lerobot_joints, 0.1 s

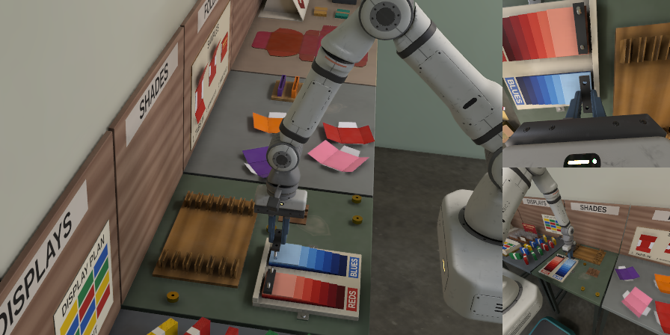R joints 2 42 117 0 21 88, 522 -15 68, 0 0 -100, 100 0 0, 17. Torso joints 603. Base. Camera 413 1366 1067, 11 -85 -51, -99 -16 5
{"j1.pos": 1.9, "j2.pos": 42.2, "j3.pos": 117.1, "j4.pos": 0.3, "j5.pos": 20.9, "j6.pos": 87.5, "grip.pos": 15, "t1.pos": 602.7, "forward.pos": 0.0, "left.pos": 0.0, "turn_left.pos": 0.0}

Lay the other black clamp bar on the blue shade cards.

{"j1.pos": 2.0, "j2.pos": 42.5, "j3.pos": 117.2, "j4.pos": 0.1, "j5.pos": 20.2, "j6.pos": 87.7, "grip.pos": 0, "t1.pos": 602.7, "forward.pos": 0.1, "left.pos": 0.0, "turn_left.pos": 0.0}
